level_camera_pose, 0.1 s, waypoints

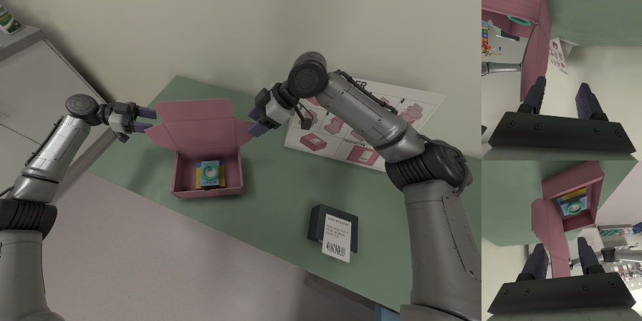R 41 353 308, -56 83 -2, -5 -6 -100, 52. L -310 424 379, 94 34 7, -8 3 100, 54. Base. Head 0 62. Camera 607, 0 88 47, 100 0 0
R510588327444583498495494400052 L423606345594534507492503600054 B500500500 E500500

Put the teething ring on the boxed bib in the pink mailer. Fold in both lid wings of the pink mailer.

R507590337430571493507497400044 L422606345594534507491503600054 E501500
